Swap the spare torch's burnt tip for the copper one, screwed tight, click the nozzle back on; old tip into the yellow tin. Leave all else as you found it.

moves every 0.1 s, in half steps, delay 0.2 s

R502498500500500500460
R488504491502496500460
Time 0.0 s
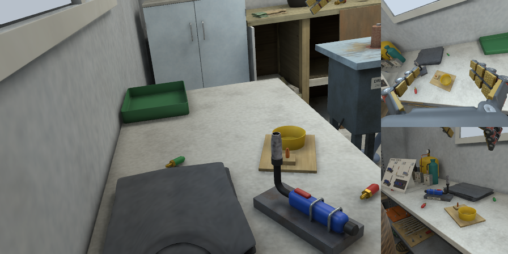C523 R585534498416547472480522596132e687423466

R465512480504490498460
R441522467506486496500
R426528457506482496500
R420532446508480498460
R423534441510478498460
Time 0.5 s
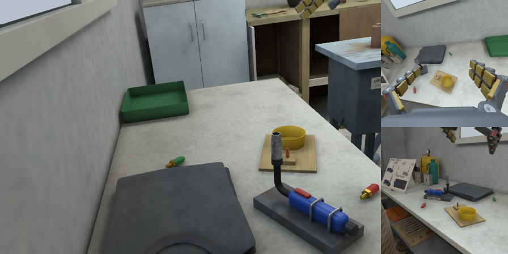C523 R575538493420550467473519594127e683424471

R431534433510476498460
R439536427510476496460
R445536420510476498460
R454536414510476498460
R464536408510476498467
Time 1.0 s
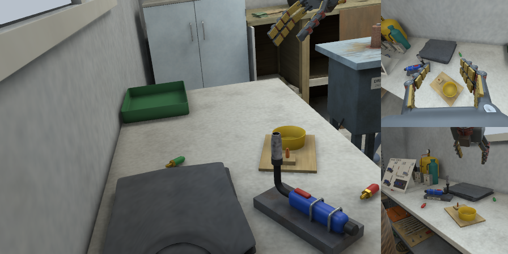C523 R555549475430556455454512588084e664428478

R474534405510476498500
R484534401510476500500
R494534400510476500500
R500530400510478500500
R506526406508480500500
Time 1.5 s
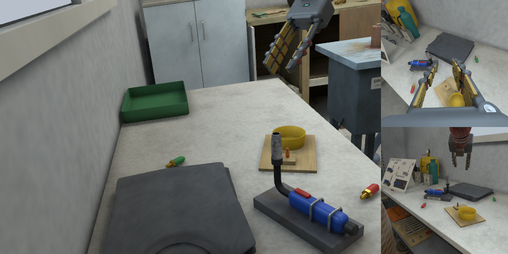C523 R546560450442562447435505576046e650433475

R509522422508482500500
R508516444504488500500
R505506468502494500500
R505500488
hold
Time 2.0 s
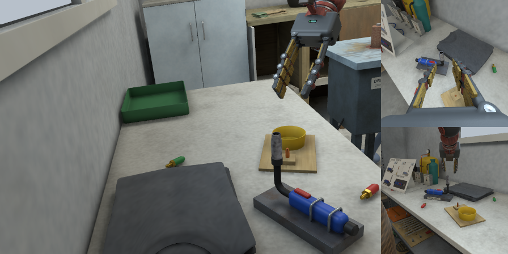C523 R547566429451566443424500566046e644436468

hold
hold
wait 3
R504494500
hold
hold
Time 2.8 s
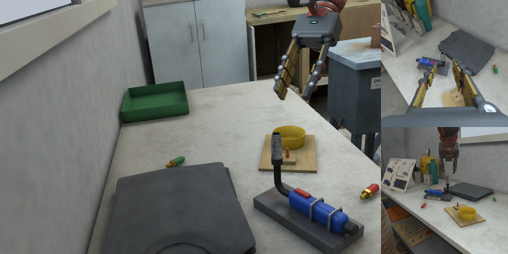C523 R547566429451566443424500565046e643437467

hold
R493510486
R481526471
R472542457
R466546450
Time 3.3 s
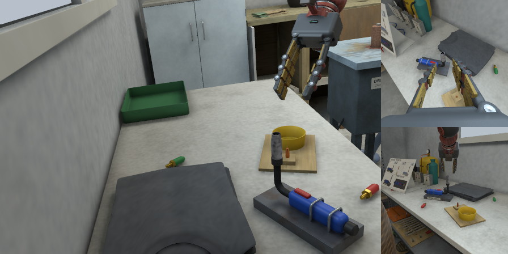C523 R547567428451566443424500565046e642437467

R470546451
R474540457500500502500
R478534465
R479528471
R483522477
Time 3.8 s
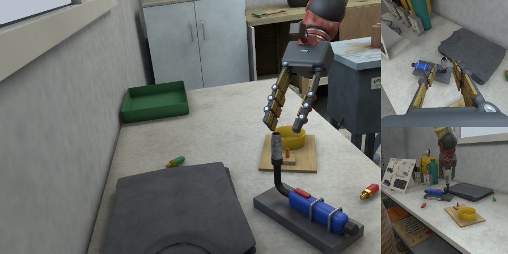C523 R538580415452566443424500565046e630447461

R487518483
R490506492
hold
hold
R504496500500500500460
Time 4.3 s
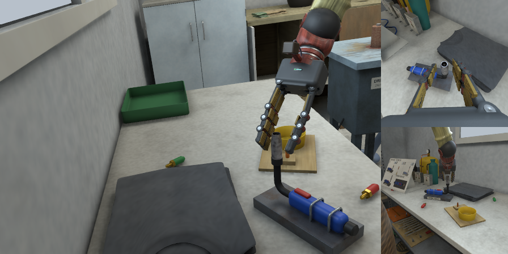C523 R533586410451566443424500565046e625453458

R502498500500500500460
R502498500500500500460
hold
hold
R502496500500500500460
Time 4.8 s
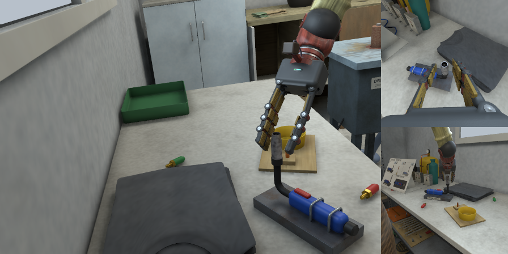C523 R533586410451566443424500565046e625453458

R502496500500500500463
hold
hold
hold
hold
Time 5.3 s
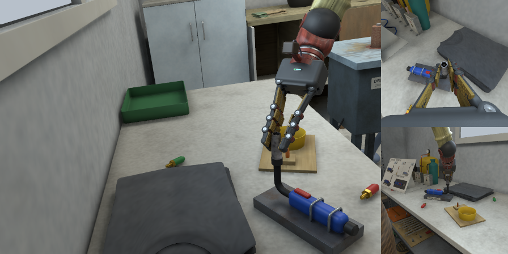C523 R533586410451566443424500565020e625453458

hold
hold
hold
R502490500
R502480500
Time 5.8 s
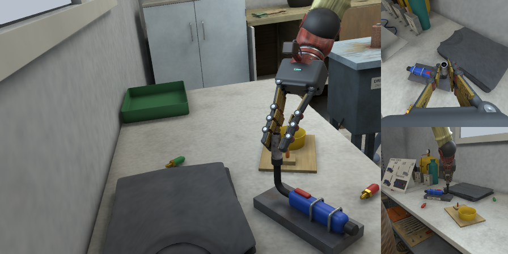C523 R533586410451566443424500565020e625453458

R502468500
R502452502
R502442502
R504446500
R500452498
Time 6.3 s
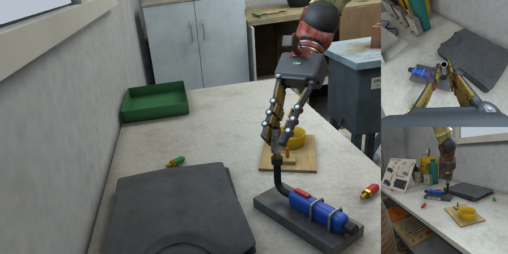C523 R533581410451566443424500565020e627449458

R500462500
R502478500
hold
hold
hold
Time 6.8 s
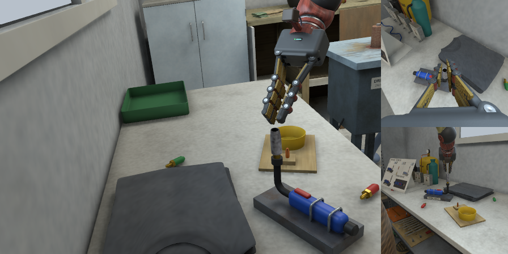C523 R533570410451566443424500565008e632443459

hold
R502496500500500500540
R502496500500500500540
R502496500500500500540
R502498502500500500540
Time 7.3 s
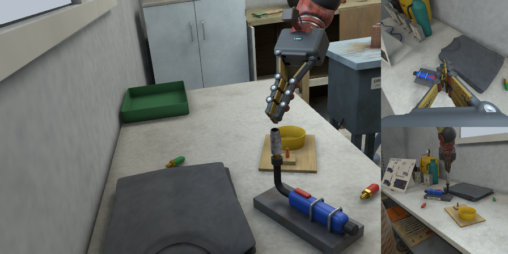C523 R533570409451566443424500565000e632443459

R502498502500500500540
R502496500500500500535
hold
hold
hold
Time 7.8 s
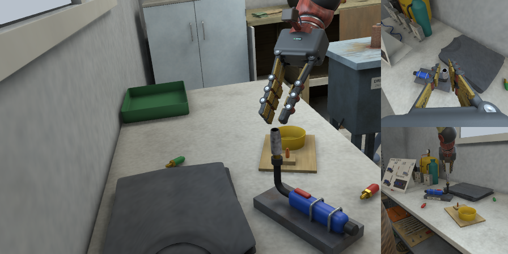C523 R533570409452566443424500565028e632443459

hold
hold
hold
R502516500502500500500
R502534500506500498500
R500544500508500494500
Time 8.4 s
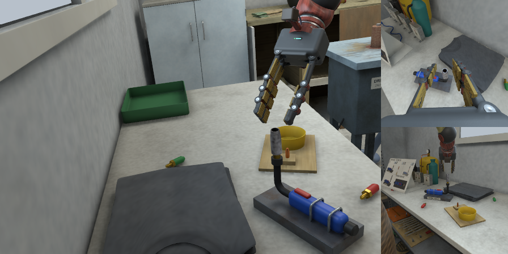C523 R533570409451566443424500565046e632443458

R498542500508500494500
R500538500506500496500
R502528500504500498500
R504512502
hold
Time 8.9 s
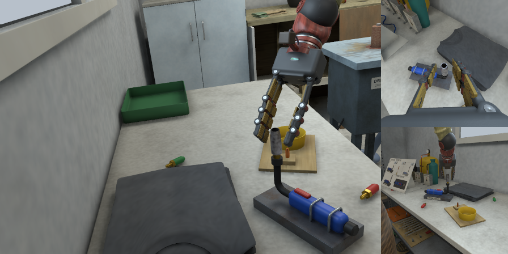C523 R532582409454572447424499565046e626448456

hold
R502496500500500500460
R500498500500500500460
R502498500500500500460
hold
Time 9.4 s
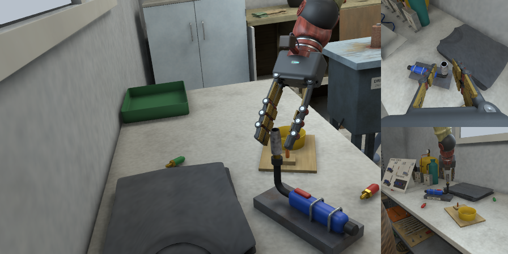C523 R533583409455572448424499565046e626449456

hold
R502496500500500500460
R502496500500500500462
hold
hold
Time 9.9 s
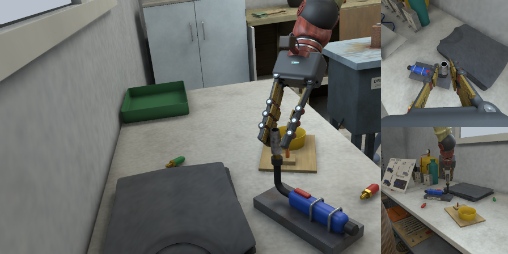C523 R533583409455572448424499565026e625449456

hold
hold
hold
hold
hold
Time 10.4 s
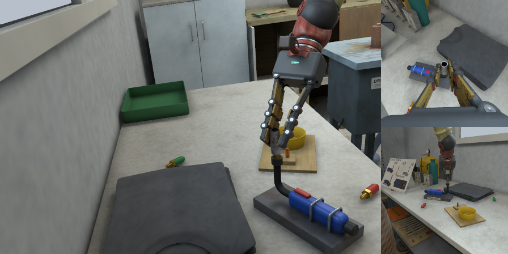C523 R533583409455572448424499565020e626449456

R502492502496500502500
R504488502494500506500
R506484502492500508500
R506480502490500508500
R504468502
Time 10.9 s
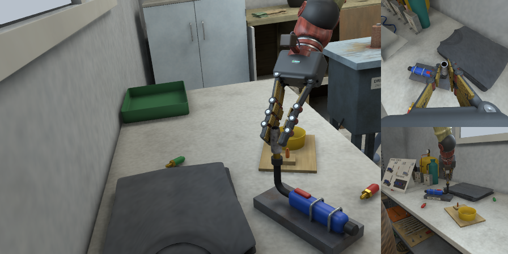C523 R533582409453569445424499565020e626449457

R500454502
R500448502500500500500
R504454500
R502470500
R502488500
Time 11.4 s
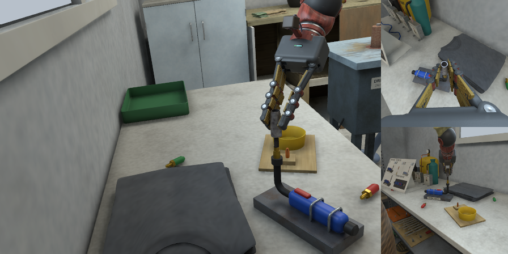C523 R533572410451566443424499565020e631445458

hold
hold
R491496524498492500500
R480496549498482500500
R469498575500472500500
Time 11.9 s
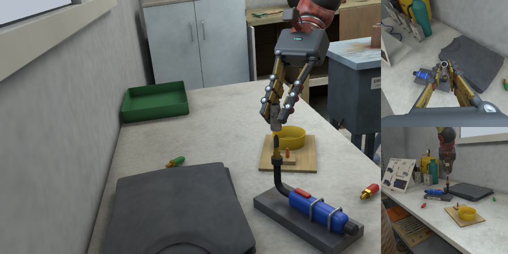C523 R533570409451566443424500565020e633443459

R464506587500468500500
R468528583500470500500
R475556565500476500500
R486580535
R497592512500496502500
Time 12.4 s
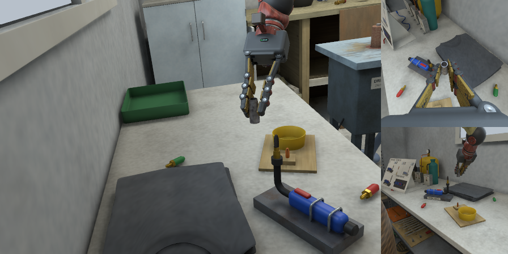C523 R525575429468566432410500543020e619449470

R504598500
R506596498
R504592498
R502584498
R502564498
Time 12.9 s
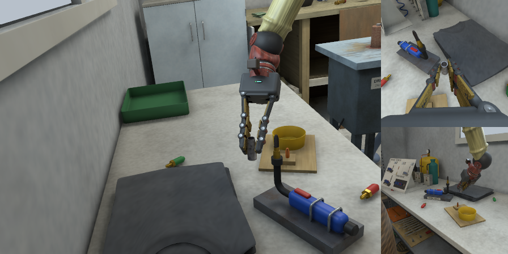C523 R523601432471565430408500539019e604467475

R504542498
R504526500
R504516500
R502508500
R502500498
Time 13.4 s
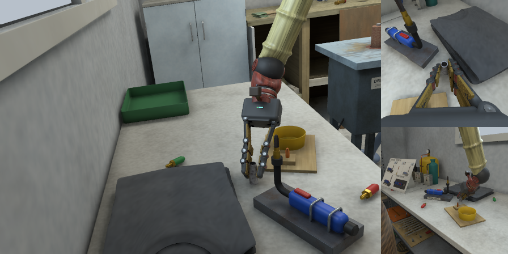C523 R523615432470565430408500539020e599479475

hold
hold
R502500498500500498522
hold
hold
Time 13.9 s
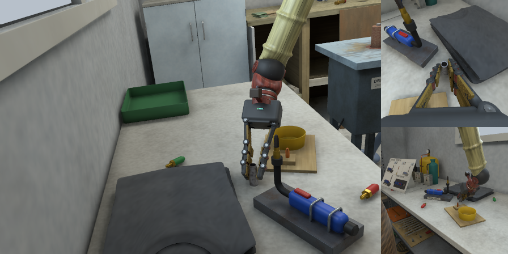C523 R523616432470565431408500539019e598480475

hold
hold
hold
hold
hold
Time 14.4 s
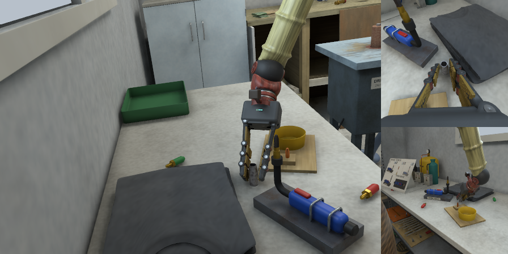C523 R523616432471566431408500539032e598481475

hold
hold
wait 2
R504466502
R506436504502502500484
R506414502510508494500
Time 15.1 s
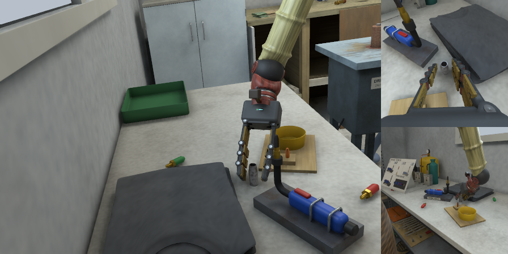C523 R523616432471566431408500539042e598481475

R510412494517512487500
R507416486521516481500
R507428482525518479500
R505432482527520479500
R505430484527520479500
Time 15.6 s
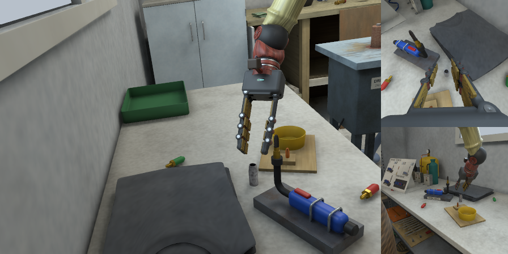C523 R525597432470575440412503548036e608461470

R507428484525520477500
R507430482525520479500
R509442476527520479500
R513456469527520477500
R516474457527520477500
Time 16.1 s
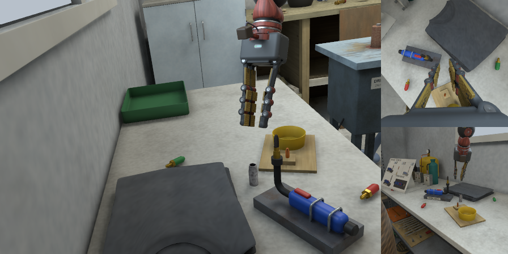C523 R526579428478591464424506564026e617442460

R520490449527520479500
R524502445525520481500
R522506445523518483500
R518504457519514487500
R513502473512508491500
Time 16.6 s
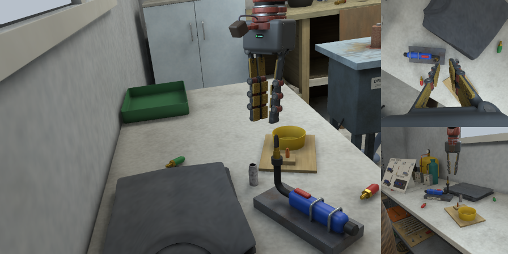C523 R531573416492599490438503579026e617441446

R511498488504504494500
hold
hold
R500498502
hold
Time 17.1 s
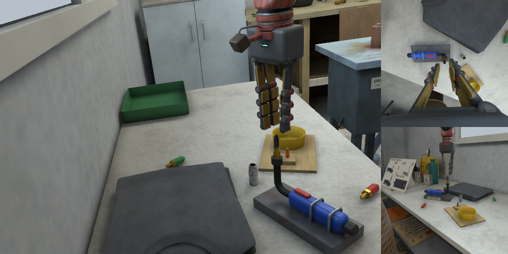C523 R534574409500600500444500583026e615445439

hold
hold
hold
R504510502500500500494
R504524502
R504530502
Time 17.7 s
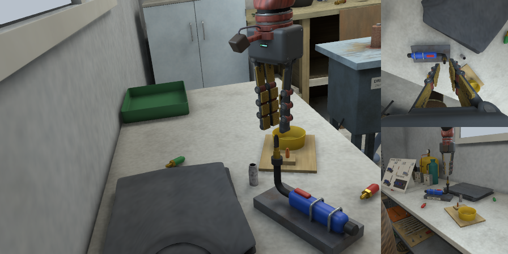C523 R533575409500600500444500583026e615445439

R502526502
R504522504
R504518504
R504508502
hold
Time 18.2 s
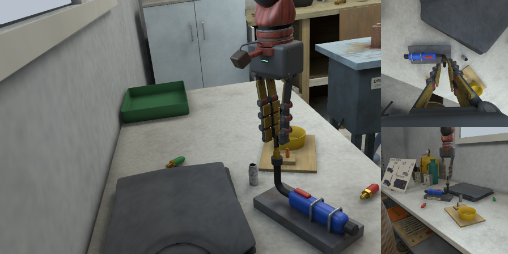C523 R534582409500600500444500583020e612448439

hold
R502498502500500500480
hold
hold
hold
